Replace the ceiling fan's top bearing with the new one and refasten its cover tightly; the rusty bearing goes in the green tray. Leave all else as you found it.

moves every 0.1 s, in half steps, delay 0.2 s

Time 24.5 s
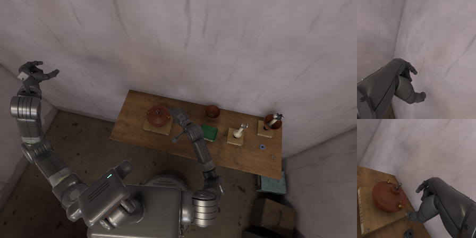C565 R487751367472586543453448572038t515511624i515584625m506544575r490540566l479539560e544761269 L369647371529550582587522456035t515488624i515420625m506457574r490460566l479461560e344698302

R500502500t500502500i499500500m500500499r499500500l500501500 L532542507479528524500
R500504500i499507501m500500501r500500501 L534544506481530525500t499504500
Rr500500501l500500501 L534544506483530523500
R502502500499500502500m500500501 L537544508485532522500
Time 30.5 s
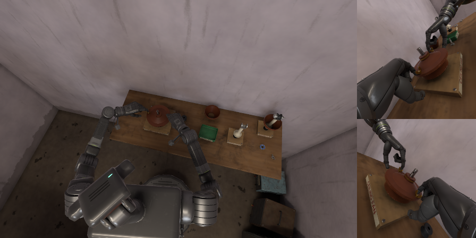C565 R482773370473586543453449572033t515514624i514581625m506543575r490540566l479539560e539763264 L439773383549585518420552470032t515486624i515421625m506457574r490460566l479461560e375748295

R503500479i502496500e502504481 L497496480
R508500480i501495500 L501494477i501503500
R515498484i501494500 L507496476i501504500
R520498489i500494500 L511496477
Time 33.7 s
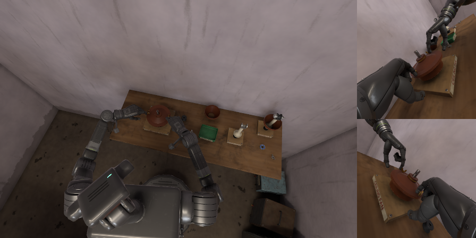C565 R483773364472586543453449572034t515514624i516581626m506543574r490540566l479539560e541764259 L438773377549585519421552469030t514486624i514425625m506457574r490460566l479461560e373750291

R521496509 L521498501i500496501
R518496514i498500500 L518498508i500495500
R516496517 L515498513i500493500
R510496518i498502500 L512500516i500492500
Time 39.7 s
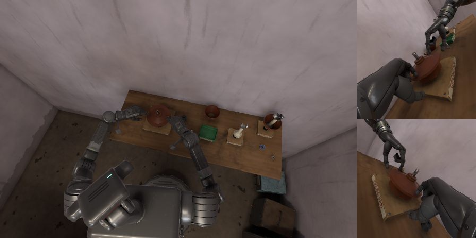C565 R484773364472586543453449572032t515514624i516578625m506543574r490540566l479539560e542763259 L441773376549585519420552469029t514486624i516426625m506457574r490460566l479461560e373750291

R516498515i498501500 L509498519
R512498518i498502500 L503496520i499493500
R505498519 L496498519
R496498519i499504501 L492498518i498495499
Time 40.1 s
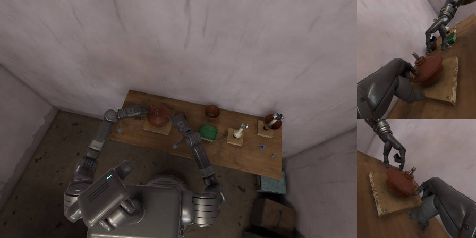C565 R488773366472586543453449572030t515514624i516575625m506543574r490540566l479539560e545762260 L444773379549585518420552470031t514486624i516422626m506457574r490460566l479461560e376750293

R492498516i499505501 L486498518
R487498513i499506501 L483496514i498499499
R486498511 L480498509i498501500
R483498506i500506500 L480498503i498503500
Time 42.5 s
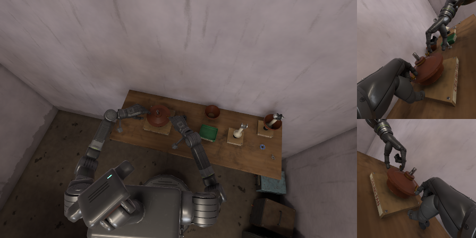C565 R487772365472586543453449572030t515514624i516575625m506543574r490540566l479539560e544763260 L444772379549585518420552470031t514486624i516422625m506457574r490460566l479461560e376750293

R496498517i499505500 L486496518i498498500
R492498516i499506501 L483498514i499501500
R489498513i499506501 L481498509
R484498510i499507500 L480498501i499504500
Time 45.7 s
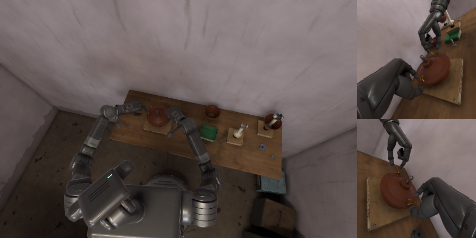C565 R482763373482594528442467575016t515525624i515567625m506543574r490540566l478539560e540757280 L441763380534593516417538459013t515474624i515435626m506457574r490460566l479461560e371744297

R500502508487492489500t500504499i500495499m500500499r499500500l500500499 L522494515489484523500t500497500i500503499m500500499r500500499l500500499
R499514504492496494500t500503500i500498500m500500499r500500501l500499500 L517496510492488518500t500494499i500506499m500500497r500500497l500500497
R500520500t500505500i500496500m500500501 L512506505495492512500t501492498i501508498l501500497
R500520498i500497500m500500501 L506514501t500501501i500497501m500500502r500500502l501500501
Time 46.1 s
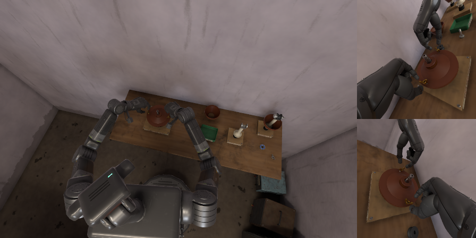C565 R482763376491599513435484574012t515527625i515565625m506544574r490540566l479539560e539750292 L445763383517598512418521446009t515472624i516438624m506457574r490460566l478461559e376740305

R501512498t499504500i500496500 L502518500t499500502i499499502m500500503r500500503
Rt500505500i501496500l500501500 L500518498i499499502
Ri501496500 L500512498t499496500i500503500l500500501
Rt500505500i500496500 Lt500494500i501505500
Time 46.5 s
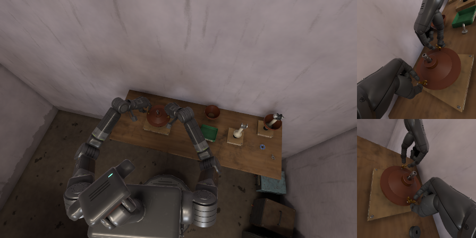C565 R482767376493599511434487574004t515533624i516559625m506544574r490540567l479538560e538750292 L447765385510599509420513442004t515468624i516440625m506457574r490460565l479461559e378739307

Rt500505500i500496500 Lt500494500i500505500
Rt500505500i500496500 Lt500495500i500505500
Rt500501500 Lt500496500i500504500
Rt500505498i501495498m500500499r500500499l500500499 L501498498t501495498i501505498
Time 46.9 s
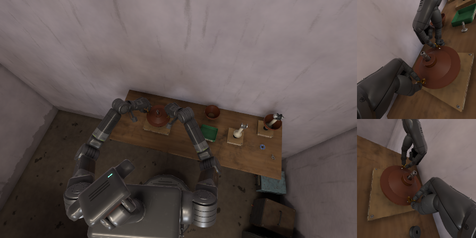C565 R482767376493599511434487574000t515538625i516555626m506544574r490540567l479539560e538751291 L446767385510599509420513442000t515462625i516445626m506457574r490460566l479461560e378740306

Rt501509496i502491496m500500497r500500497l500500497 Lt502491496i502509496m500500497r500500497l500500498
Rt501510496i502491496l501500497 Lt502489496i502509496
Rt501510497i501491497m500500497r500500497 Li501507497m500500497r500500497l501500497
Rm500500497r500500497l501501498 L501498498500498500500i501506497m500500497r500500497
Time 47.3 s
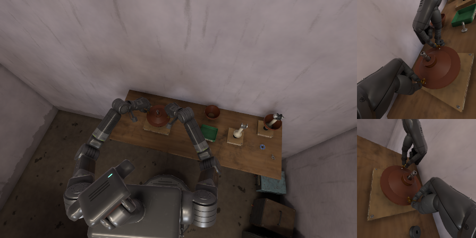C565 R482767376493599511434487574000t515539624i517553625m506544573r490540565l478539558e538751291 L447767385510599509420514442000t515462625i517449626m506457573r490460565l479461559e378740306

R500496498500498500500m500500497r500500497l501500498 L500496498i501506497m500500497r500500497l501499498
R500494498500494500500m500500497r500500497l500500498 L500496498500496500500i501506497m500500497r500500497l500500498
R500494500500492500500 L499494496500494500500
R500494500500492500500i502490496m500500497r500500497l500500498 L499494496500492500500i501506497m500500497r500499497l500500498
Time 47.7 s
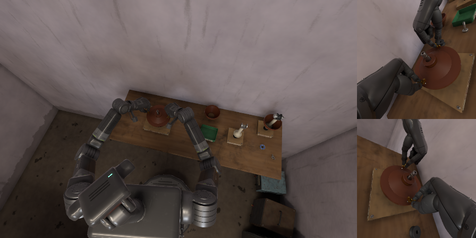C565 R482767376493599511433487573000t515540624i516553626m506544569r490540562l479540555e538751292 L447767385510599509420513441000t515462625i517449625m506456569r490460561l479460556e378740306

R500494498500492500500 L500494498500492500500
R500492498500494500500m500500497r500501498l500501498 L501492498500492500500i501506497m500500497r500499498l500499498
R500488498500494500500 L501488498500494500500
R500484500500494500500 L501484498500494500500m500499498r499499499l500499498e495492503
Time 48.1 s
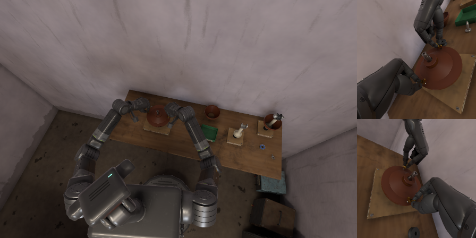C565 R482767377492599510430487570000t515540624i517553625m506544566r490540558l479540553e539749293 L446767385509599510423513438000t515462625i517449625m506456566r490459558l479460553e378740306

R502478500i501491497m500501498r499501499l500501499 L500478498
R501476498 L500476498
L500482498i501505497r500499499l500499500
R500490498r500501499
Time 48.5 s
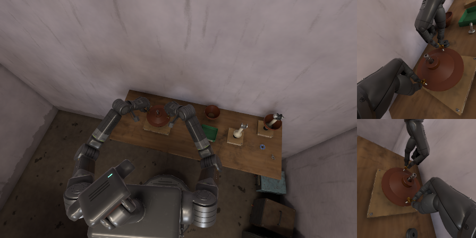C565 R482764377492599510427487567000t515540624i517553625m506544564r490541557l478541552e539748294 L447764385509599510425513435000t515463625i517450625m506456563r490458557l478459551e377739306

hold
hold
hold
R508498490502504500500 L491496496502502501500
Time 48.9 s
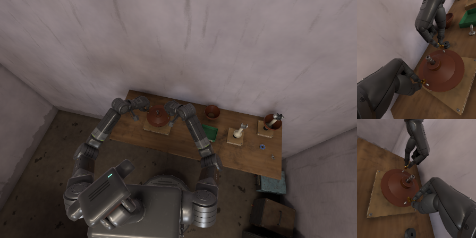C565 R482762377492599510427487567000t515540624i516553626m506545562r490542556l478542551e539747295 L446762385509599510425513435000t515462625i517450625m506455563r490458556l478458551e377739307

R518498481502510500500 L478496493502506501500
R535498467500520500500 L454498488500510500500
R550498457500526500500 L437500484500516500500
R563504446500534500500e530534435 L420514482500518500500
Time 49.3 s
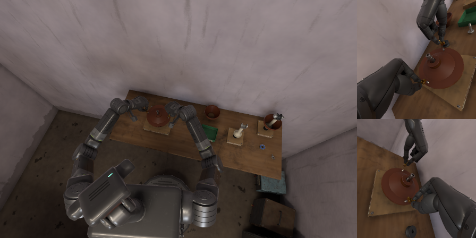C565 R484762375493599511430487570000t515540624i516553626m506545562r490542556l478542551e540748293 L444762384509599511424513437000t515462625i517450625m506455563r490457556l478458551e376739306

R566516441500536500500 L419534480500520500500
R551552453500530500500 L441566485
R532584472500518500500 L471588492500506500500
R514602489 L495592497
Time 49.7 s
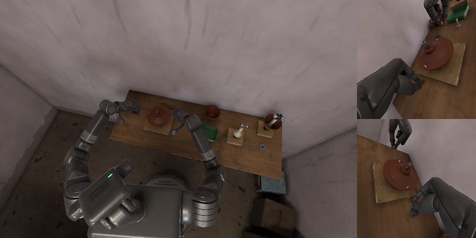C565 R495764365495599513446487583000t515540624i516553626m506545562r490542556l478542551e546754282 L430766381510599509417514446000t515462625i517450625m506455563r490457556l478458551e367738301

R505592497 L502578500
R501570498 L502556500t503488496i501505498
R500548498 L500538498
R500530498 L500524498
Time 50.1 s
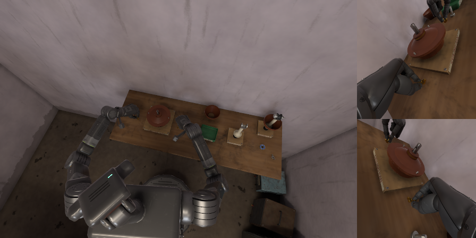C565 R498782363495599513451487586000t515540624i516553626m506545562r490542556l478542551e547759271 L428783381510599509416513447000t515462625i517450625m506455563r490457556l478458551e367742297

R500520498 L501518498
Rt503510496r500501500 L501510498
R501504498
hold
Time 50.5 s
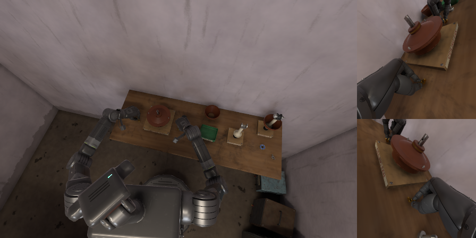C565 R498788363495599513451487586000t515540624i516553626m506545562r490542556l478542551e546760269 L428788381510599509416513447000t515462625i517449625m506455563r490457556l478458551e369744296

hold
hold
Rt501505499i501495499 Lt501494498i500502499
Rt499500500i500499500 Lt499500500i500499500
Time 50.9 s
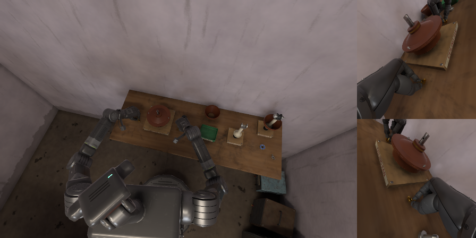C565 R498788363495599513451487586000t516540624i516553626m506545562r490543556l478542551e546760268 L428788381510599509416513447000t515462625i517449625m506455563r490457556l478458551e369744296

Rt500499500i500501500 Lt500501500
Rt500499499i500502499 Lt501501500i500498501
Rt501498499i500502499 Lt501501500i500497501
Rt500497500i499503500 Lt500502499i499496501
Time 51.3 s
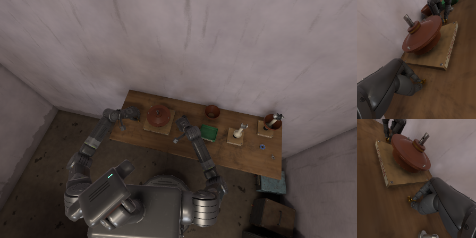C565 R498788363495599513451487586000t515538624i516554626m506545562r490543556l478542551e546760268 L428788381510599509416513447000t515465625i517450625m506455563r490457556l478458551e369744296

Rt500494500i499507500m500499504r500498503l500499503 Lt500507499i498487500m500501504r500501502l501502502
Ri499506500r500497504 Lt500508500i498489500m500500506r500502506l500501503
Rt500497500m500499508r500498506l501498506 Lt500504500i499493499l501502506
Lt500501500m500500502
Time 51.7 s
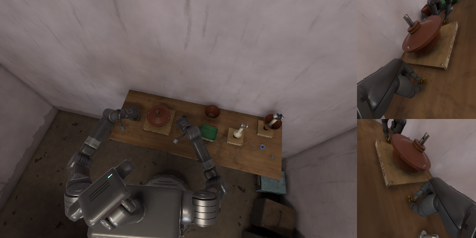C565 R498788363495599513451487586003t516534624i516559625m506544565r490542558l478541553e546760268 L427788381510599509416513447005t515469624i516442626m506456566r490458558l478459552e369744296

R500490498m500501504r500499503l500500503 L500492500m500500502r500500502l500500503
R500478498m500500502r500500502l500500502 L500478500m500500502r500500502l500500502
R500456500m500500502r500500502 L502456500t500499500m500500502r500500502
R502436500m500500502 L501434498t500498500m500500502r500500502
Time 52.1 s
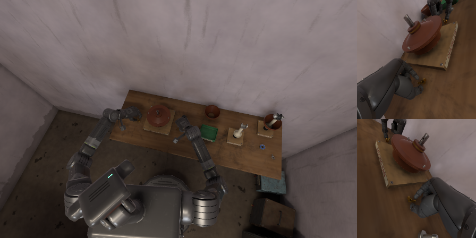C565 R498788363495599513451487586006t516532624i515562625m507544571r490540563l479539558e546760268 L427788381510599509416513447009t515471624i515438625m506456569r490460563l479461557e369744296

R502412500m500500502r500500502l500500501 L500412498t500497500m500500502r500500502l501500501
R502392500502500501500 L498394500501502498500m500500502
R504382501505498505500 L497382503503502493500l500500501
R509388502512498509500 L495388503505504486500m500500501
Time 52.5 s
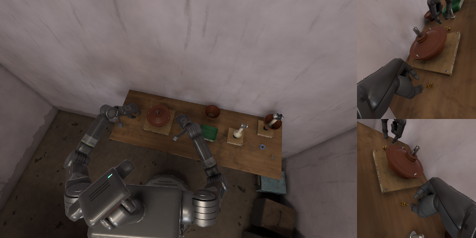C565 R498775363495599513451486586006t516532624i515562625m507543574r490540566l478539559e547758272 L427775381510599509416514447007t515469624i515438626m507456572r490460565l479461559e366741297

R511408502513496511500 L493408504506504482500m500501501
R510432500513496511500 L495432503507504484500
R506460499508496508500 L496460501504502489500
hold
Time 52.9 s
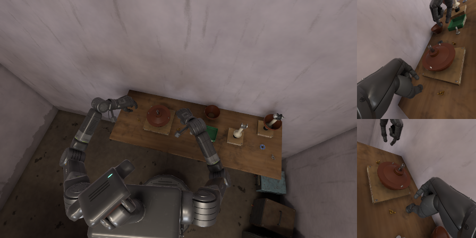C565 R499755364490597520450478584006t516532624i515562625m507543574r490540566l478539560e550755277 L427755382519597512417523449006t515468624i515438626m507456574r490460566l478461560e363735300

hold
hold
hold
hold
hold
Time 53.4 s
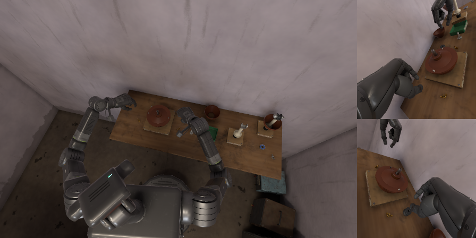C565 R499752364487597522450474583006t516532624i515562625m507543574r490540566l478539560e551754278 L426752382522597513417526450006t515468624i515438626m507457574r490460566l478461560e362735300

hold
L501498498
R501496498
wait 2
Rt499499501i500502501m500500501
Rt499490503i500513503m499501512
Rt499475503i502526502m498510532
Rt500464499i505535499m497543546
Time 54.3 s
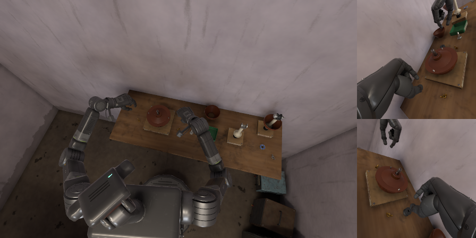C565 R499752364487597522450474583008t515531625i515564626m507543575r490540566l478539560e551754278 L426752382522597513417526450006t515468624i515438626m507457574r490460566l478461560e362735300

Rt501468496i506529496m500557536
Ri506516496m502548515
Rm502525501
Rt500497499m501509499
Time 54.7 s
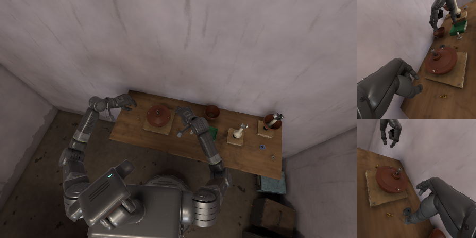C565 R499752364487597522450474583088t515493624i521601626m504591626r490540566l478539560e551754278 L426752382522597513417526450006t515468624i515438626m507457574r490460566l478461560e362735300

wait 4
Lt500501501i500498501m500500501
Lt499510502i500487502m499499512
Lt499525502i502474502m498490532
Lt500536499i505466499m497463546
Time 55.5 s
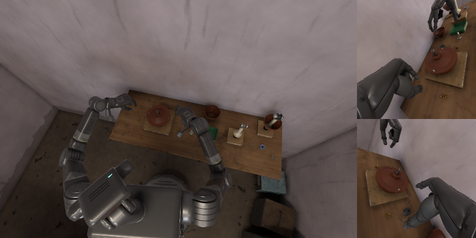C565 R499752364487597522450474583096t515488623i523601626m506606625r490540566l478539560e551754278 L426752382522597513417526450006t515469625i515437626m507457574r490460566l478461560e362735300

Lt501533496i505472496m500442535
Li506484496m502453515
Lm503472502
hold
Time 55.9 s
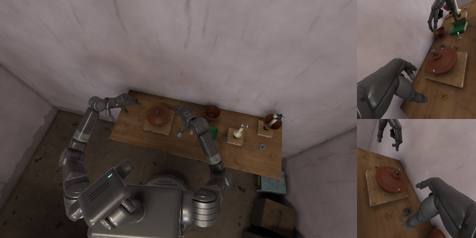C565 R499752364487597522450474583096t515488623i523601626m506606625r490540566l478539560e551754278 L426752382522597513417526450077t515504625i519401626m504421624r490460566l478461560e362735300

Li501499500m500496500
hold
hold
hold
hold
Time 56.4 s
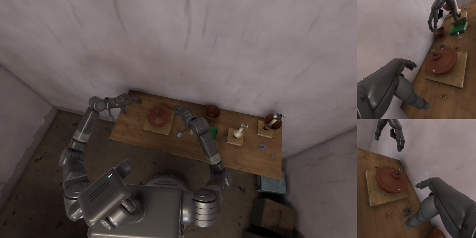C565 R499752364487597522450474583096t515488623i523601626m506606625r490540566l478539560e551754278 L426752382522597513417526450096t515512623i524394624m506394625r490460566l478461560e362735300

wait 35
Rt500502501i501502499m500499500 L503498497t500498501i500502501
R500496498t500511502i501497500m500494500 L514498497500500502500t500487502i500510501m500506500
Rt500517501i501492499m500488500 L530496495499500504500t500482502i500515501m500511500
Ri500494499m500488500 L553494491496500509500i500512500m500512500
R501496498t500509499i500496498m500488500 L572494491493500512500t499490500i500510500m500512500
Rt500510500i500493499m500488500 L582494491491500514500t499490500i500512500m500512500
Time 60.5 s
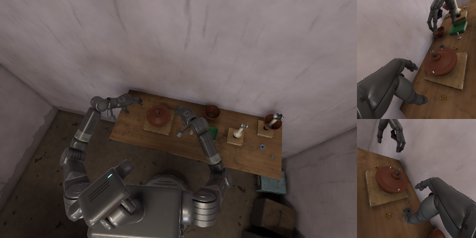C565 R499752364487597522450474583079t515502625i524593627m506597625r490540566l478539560e551754278 L429752382520597513417524450078t516498625i523407626m506402625r490460566l478461560e363735301

Rt500509500i500489500m500488500 L585492492491500514500t500495500i500505500m500512500
Ri500488500m500490500 L586492490493500514500t500496500i500504500m500505500
Rt500504500i500495500m500495500 L586494488493500514500i500503500m500505500
Rt500499500m501500500 L584496488493500514500t500498500
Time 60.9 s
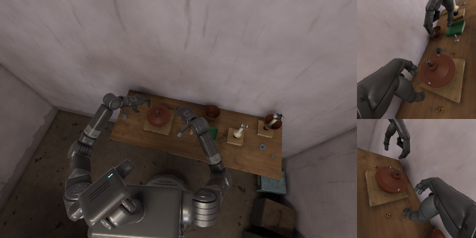C565 R499752364487597522450474583055t515513624i524583625m506582625r490540566l478539560e551754278 L444752381512599507415514449055t515488625i523418625m506417626r490460566l478461560e371734308

Rt500507499i500496499m500496499r500500499l501500499 L580498491493500514500t501494499i500503500m500505499r500500499l501500499
Rt500501500i500498500m500498500r500501500l501500500 L566512493494500510500t500499500i500501500m500501500r500501500l501500500
Rt500509499i500495500m500495499r500500499l500500499 L548526493496500507500m500499500
Rt500498501i500500501m500501501r500500501l500500501 L523542494i500499500r500500501
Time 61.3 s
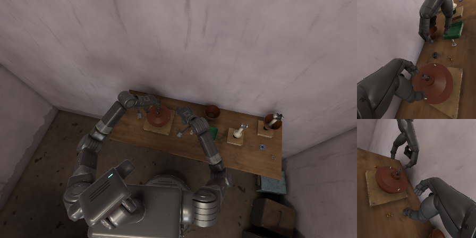C565 R499752364487597522450474583045t515517624i524578625m506577625r490540566l479539559e551754278 L460751379502600502414503449047t515484624i523421626m506422625r490460565l479461559e383731316

L509544496
L500544498500500500500
Rt500499500 L500536498t500497500i500503500m500503500
Rr500500499 L500528498t500495500i500505500m500505500
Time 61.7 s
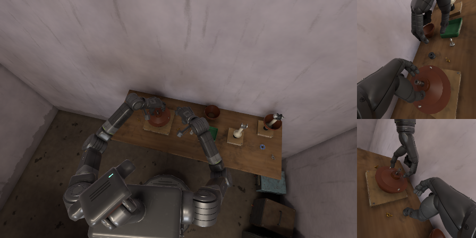C565 R500752364487597522450474583045t515517625i524577626m506577626r490540567l479539560e551754278 L464759378500600500414500448050t515486625i523421626m506420625r490460566l479461560e389733316

L500524498t500494500i500505500m500505500
Lt500495500i500505500m500505500
Lt500500499i500505500m500505500
L500498498t500498499i500501500m500501500
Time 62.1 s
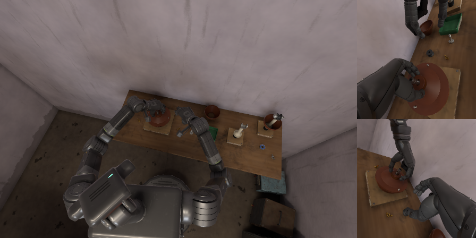C565 R499752364487597522450474583046t515517625i524577626m506577626r490540566l479539560e551754278 L464765378500600500414500448041t515482625i523426626m506425625r490460566l479461560e389735315

Lt501485497i499506498m500505498r500500498l500500498
Lt502472493i499511497m500510496r500500497
Lt503465490i499516496m500515495r500500497l500500497
Lt502467490r500500497
Li498516496m499516495r500500497l501500497
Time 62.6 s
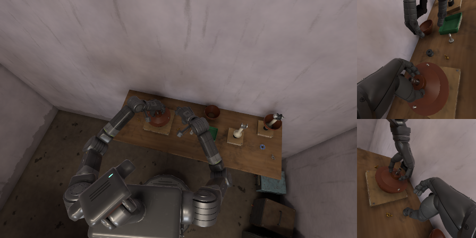C565 R500752364487597522450474583046t515517625i524577626m506577626r490540566l479539560e551754278 L464765378500600500414500448038t516480624i523428625m506427625r490460565l479461558e389736314

Lr500500497
Lr500500497l501499498
Lr500499497l500500498
hold
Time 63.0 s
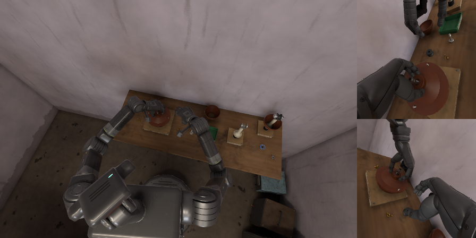C565 R499752364487597522450474583046t515517625i524577626m506577626r490540566l479539560e551754278 L464765378500600500414500448037t515479624i524428625m505427625r490460561l479461555e389736314

Lr500499498l500500498
hold
hold
R498498499 Lr499499499l500499499
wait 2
Li498516496r500499499l500499499
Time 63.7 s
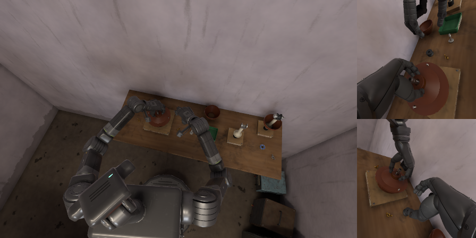C565 R499752364487597522450474583046t515517625i524577626m506577626r490540566l479539560e551754278 L464765378500600500414500449037t515479624i524428625m505427625r490459557l479460552e389736314

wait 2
L500494498
L500490498
L500484498
L500480500
L500474500
L500468498
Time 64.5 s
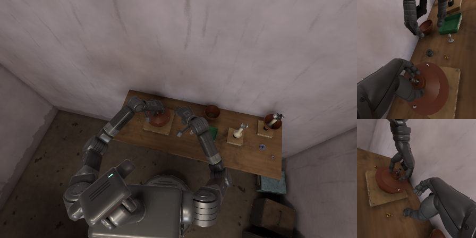C565 R499752364487597522450474583046t515517625i524577626m506577626r490540566l479539560e551754278 L464765378500600500414500448036t515479624i524428625m505427625r490458556l478458551e389736315

L500454498
L500442498
L500430498
L496424499
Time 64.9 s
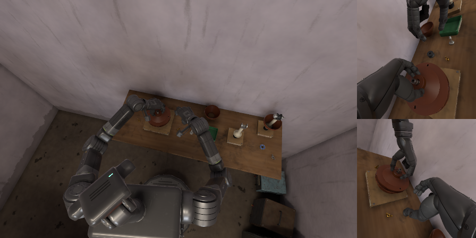C565 R499752364487597522450474583046t515517625i524577626m506577626r490540566l479539560e551754278 L464760378500600501414501449036t515479624i524428625m505427625r490458556l478458551e389734316

L484424502
R498498499 L464434504
R488496503500500498500 L431460510
R473496508497500497500 L401486517
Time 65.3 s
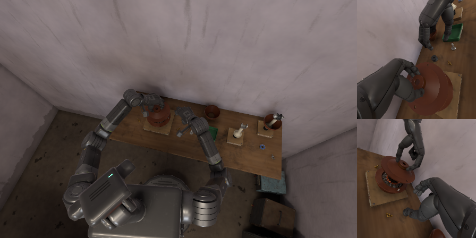C565 R499752364487597522450474583046t515517625i524577626m506577626r490540566l479539560e551754278 L463747378500600501414501449036t515479624i524428625m505427625r490458556l478458551e389728319

R453496517492500494500 L384500521
R434500524488500493500e444490557 L378502523
R423498531486502491500 L379502520
R417498532486500491500 L383502519
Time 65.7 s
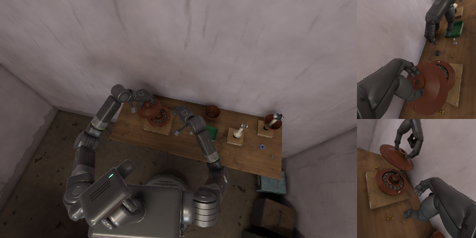C565 R495752366488597520449477583046t515517625i524577626m506577626r490540566l479539560e548753282 L448743382500600501414500448036t515479624i524428625m505427625r490458556l478458551e379726318

R417496532486500491500e449462572 L394500519
R417498530486500491500e466448574 L407500516
R423498529488500491500e476438573 L433498512
R428498527488500493500e474436566 L456498506i497516496m501516494r500499500
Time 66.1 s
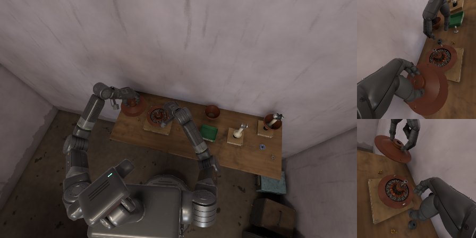C565 R480752372494599510448488585046t515517625i524577626m506577626r490540566l479539560e536749295 L425744386500600501414501448036t515479624i524428625m505427625r490458556l478458551e369724313

R443496522491500496500e472450548 L480496503
R462496515493502497500
R481498507
hold
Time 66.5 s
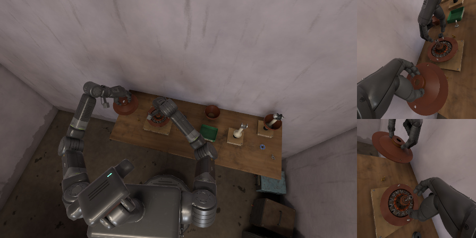C565 R466752377500600502448498586046t515517625i524577626m506577626r490540566l479539560e531737307 L415744388500600501414501449036t515479624i524428625m506427625r490457556l478458551e365723311

hold
hold
hold
hold
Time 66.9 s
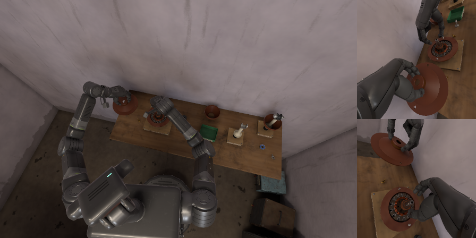C565 R464752378500600500449500586046t515517625i524577626m506577626r490540566l479539560e529736309 L415744388500600500414500448036t515479624i524428625m506427625r490457556l478458551e365723311

R505498497
hold
hold
hold
R501510498t500501500i500498500m500499500
